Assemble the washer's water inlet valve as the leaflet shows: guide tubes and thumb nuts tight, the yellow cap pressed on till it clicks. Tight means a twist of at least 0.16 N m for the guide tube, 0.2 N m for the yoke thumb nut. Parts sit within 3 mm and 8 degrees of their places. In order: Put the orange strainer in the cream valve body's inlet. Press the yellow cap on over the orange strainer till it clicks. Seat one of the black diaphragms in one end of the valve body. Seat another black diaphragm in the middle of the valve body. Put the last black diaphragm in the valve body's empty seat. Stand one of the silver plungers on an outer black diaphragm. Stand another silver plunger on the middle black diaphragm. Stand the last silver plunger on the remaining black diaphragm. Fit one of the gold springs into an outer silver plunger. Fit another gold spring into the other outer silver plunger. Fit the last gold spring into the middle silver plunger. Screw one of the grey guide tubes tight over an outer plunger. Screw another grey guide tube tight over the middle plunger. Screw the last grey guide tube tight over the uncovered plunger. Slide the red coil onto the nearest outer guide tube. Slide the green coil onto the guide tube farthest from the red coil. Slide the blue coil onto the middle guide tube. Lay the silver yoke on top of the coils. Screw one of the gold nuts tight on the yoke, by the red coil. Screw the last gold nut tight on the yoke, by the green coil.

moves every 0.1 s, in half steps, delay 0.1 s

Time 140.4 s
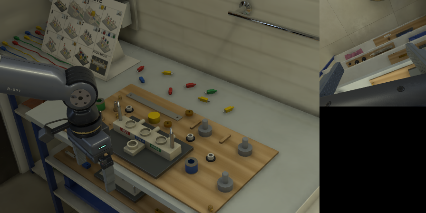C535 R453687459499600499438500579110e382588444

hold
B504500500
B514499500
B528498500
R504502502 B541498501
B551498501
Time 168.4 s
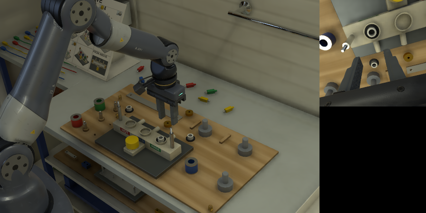C535 R495721552500600500427500568039e447608509

R558564539
R548560531
R531552518
R516530509
hold
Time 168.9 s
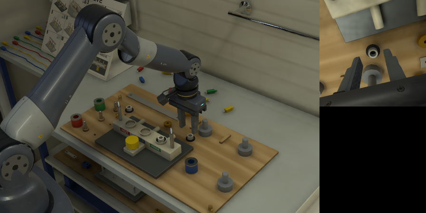C535 R509738561500600500427500568039e459627518

hold
hold
R498516498500500500491
R498530498
R498528498
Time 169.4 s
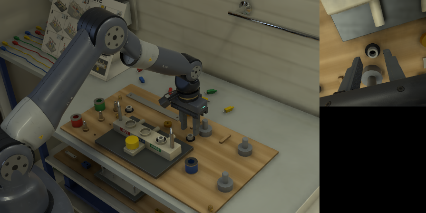C535 R510740562500600500427500568038e460629519

R498516498
R498506498
hold
hold
R500498498500500500484
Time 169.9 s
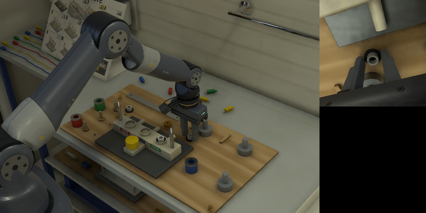C535 R509745562500600500427500568030e461631520

hold
hold
hold
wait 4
R500486498
R498472498
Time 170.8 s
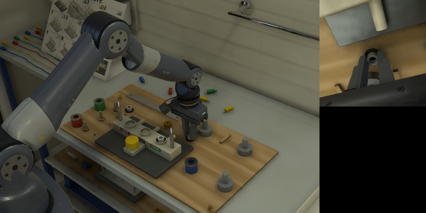C535 R509745562500600500427500568018e461631520

R492456498
R482446497
R458446494
R430454490
R412464491
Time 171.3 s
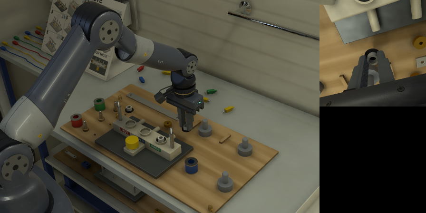C535 R505734561500600500427500568018e456622517

R406472491
R406478489
R410484489
R432498490
R458512494
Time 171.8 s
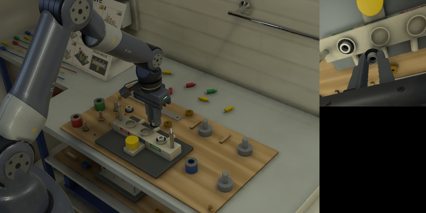C535 R480727558501600500427500568018e441608514

R480512497
hold
hold
R500506498489500511500
R500514498481500519500
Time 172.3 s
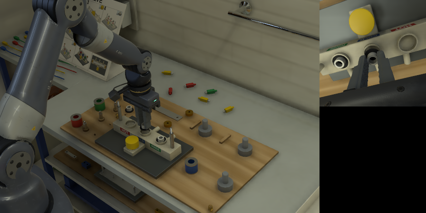C535 R475729558500600500427500568018e439607515

R502516498485500513500
R500510498496500504500
R498506498504500496500
R500508498511500491500
R500508498513500487500
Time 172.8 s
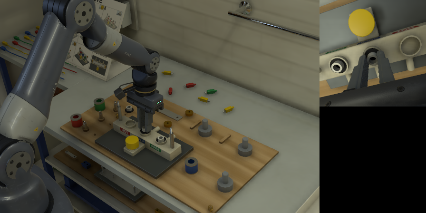C535 R475732558492599492427500568018e443612519

R498506496513500489500
R498504498508500492500
hold
R500500498
hold
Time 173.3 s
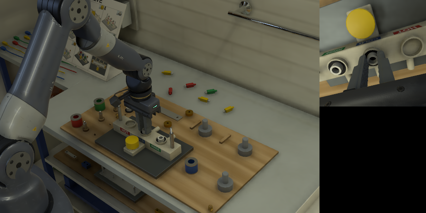C535 R475734558500600500427500568018e441610517

R500500498500500500510
R500500498500500500509
hold
hold
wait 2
R500492498
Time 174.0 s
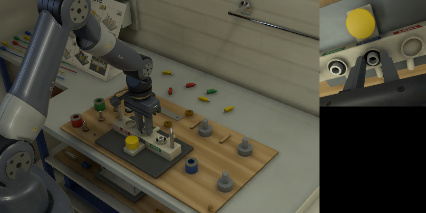C535 R475734558500600500427500568027e441610517

R500484500
R495472512
R488468527
R481478555
R474496577500500500512
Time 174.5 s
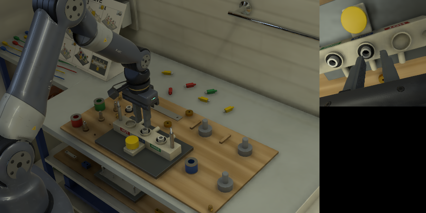C535 R473728562500600500427500568027e439608516

R469508588
R469516590
R469518590
R469520588
R471520589
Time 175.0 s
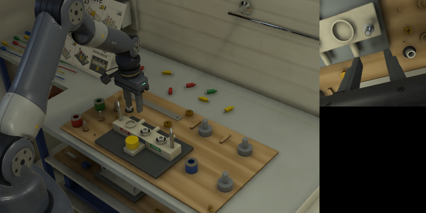C535 R465732587500600499427501568039e435617529

R471522587
R476528565
R486530541
R493518520
hold
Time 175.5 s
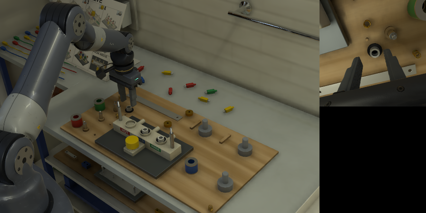C535 R459739605500600499427501568039e432631542

hold
hold
R500516498502500502491
R500530498
R500528498500500500500
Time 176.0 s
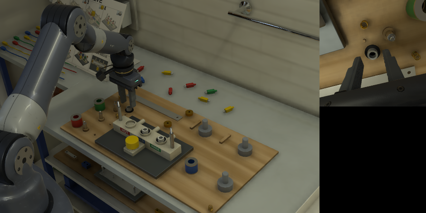C535 R459742605499600500427499568031e432633542

R500514498
hold
R500500498
R500498498500500500484
hold
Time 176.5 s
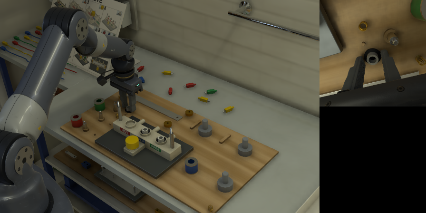C535 R459745606500600500427500568030e433635544

hold
hold
hold
hold
R500486498
R500472496
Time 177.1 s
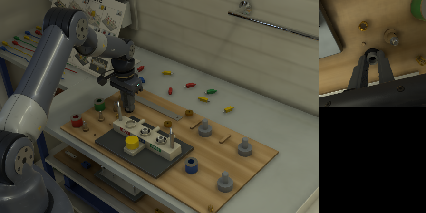C535 R459745606500600500427500568018e433636544

R501452482
R504436464
R505428446
R506432434500500500500
R508434428
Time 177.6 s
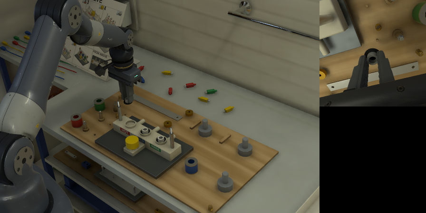C535 R460730597500600500427500568018e432623536

R508434426
R508440426
R506448426
R506470428
R506498434
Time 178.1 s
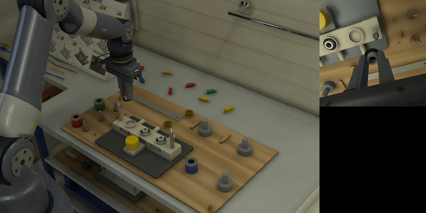C535 R462715577500600501427499568018e429606520

R507530454
R503552474
R501562490
R500558496
R500534498
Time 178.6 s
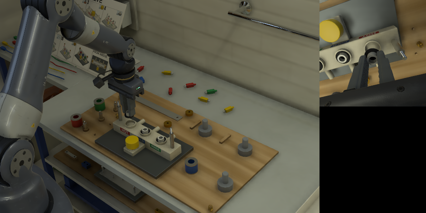C535 R463726569500600500427500568018e432606518

R500510498
hold
hold
R500506498489500509500
R500514498481500517500
R500514498485500513500
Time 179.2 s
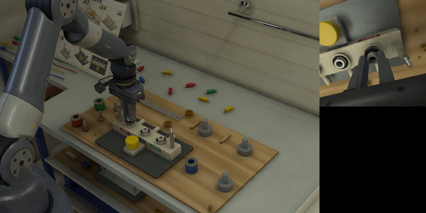C535 R463730569497600497427500568018e434610521

R500510498
R500508498504500496500
R500508498511500491500
R498506498513500489500
R498506498513500489500
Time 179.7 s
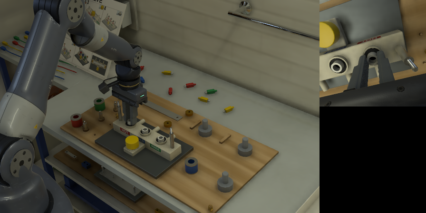C535 R463733569494600494427500568018e436613524

R498504498508500492500
hold
R500500498
hold
R500500498500500500510
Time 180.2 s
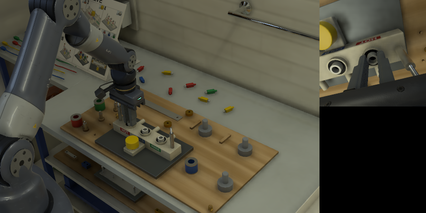C535 R463734569500600500427500568018e435611523

R500500498500500500509
hold
hold
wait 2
R500492498
R500480498
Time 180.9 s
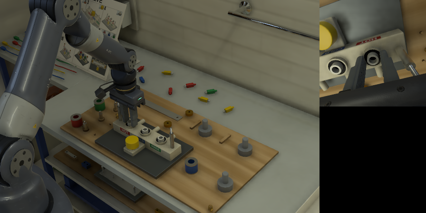C535 R463734569500600500427500568027e435611523

R500452498
R500428500
R496422502
R490434505500500500505
R473454523
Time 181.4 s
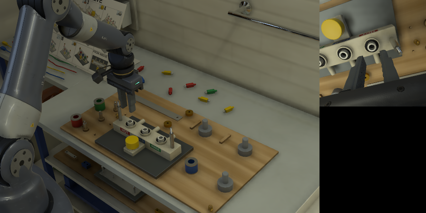C535 R462719570500600500427500568027e431604517

R456472540
R443488553
R437502555
R439524555
R445546551
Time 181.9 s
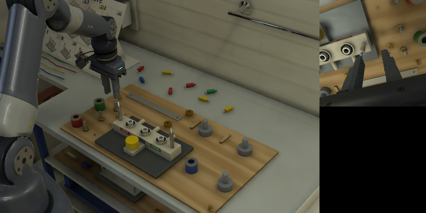C535 R449715582500600500427501568032e423604519

R449562545
R454566540
R464564530
R477552519
R490528507
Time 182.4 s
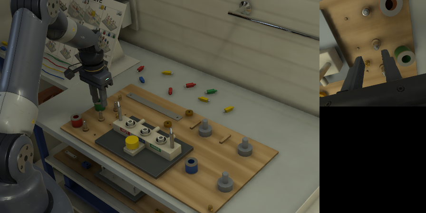C535 R437732593500600499427501568032e420615533

R496508502
hold
hold
R500514498502500500491
R500532498
R500538498
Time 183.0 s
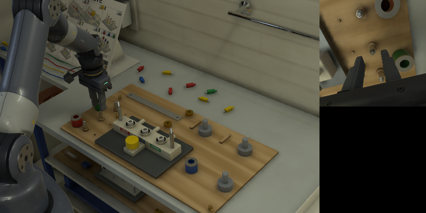C535 R436735594500600500427500568026e420618536

R500534500
R500526498
R500516498
hold
R500500498
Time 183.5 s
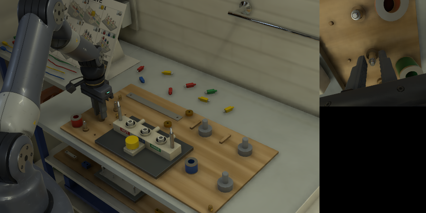C535 R436744594500600500427500568023e421622540

R500498498500500500486
hold
hold
hold
hold
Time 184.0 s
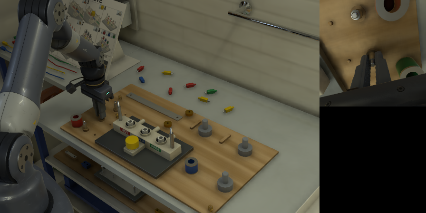C535 R436744595500600500427500568011e421623540

R500498496500500500497
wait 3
R500486498
R502472496
R511446489
R521426479
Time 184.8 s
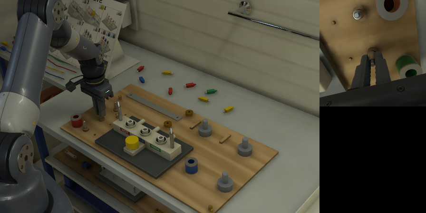C535 R436741594500600500427500568011e421621538

R532418468
R540418460
R542420458
R542422456
R547438455
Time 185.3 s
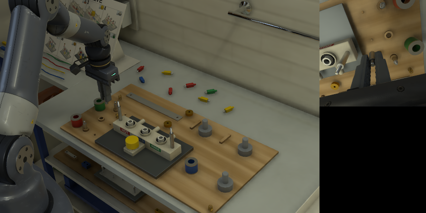C535 R445720586500600501427500568011e422607525

R551460449
R557486443
R559508441
R546532457
R526548473
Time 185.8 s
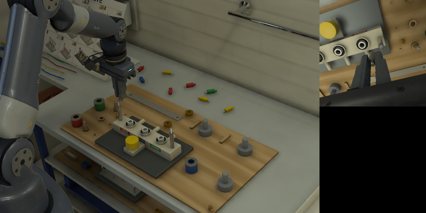C535 R459712572500600500427499568011e427601514

R511558489
R502558496
R500534498
R498510498
hold
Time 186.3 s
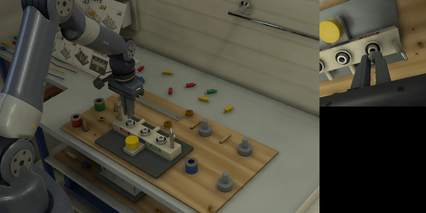C535 R463726569500600500427500568011e432607519

hold
R502508500
R502516500
R500516500
R500514498
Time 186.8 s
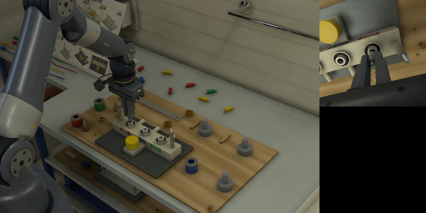C535 R463727569500600500427500568011e433608520

R500516498
R500516498
R498508498
hold
hold
